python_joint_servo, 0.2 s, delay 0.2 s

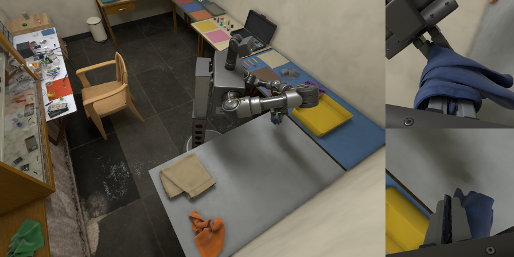R joints 113 5 -120 127 -69 -18 125, 474 -108 956, 42 -5 -91, -90 10 -42, 7. L joints 34 13 -33 90 -63 17 139, 476 -66 965, -12 -99 0, -29 4 -96, 7. Torso joints 732. Base. Camera -115 -977 2038, -3 56 -83, 100 7 1
right.servo_j([1.978, 0.090, -2.100, 2.219, -1.196, -0.307, 2.178])
right.gripper.move(0.007)
left.servo_j([0.600, 0.230, -0.571, 1.565, -1.104, 0.296, 2.433])
left.gripper.move(0.007)
torso.move(0.732)
base.move(0.000, 0.000, 0.000)

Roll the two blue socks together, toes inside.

right.gripper.move(0.006)
left.servo_j([0.598, 0.248, -0.563, 1.569, -1.112, 0.311, 2.434])
left.gripper.move(0.009)
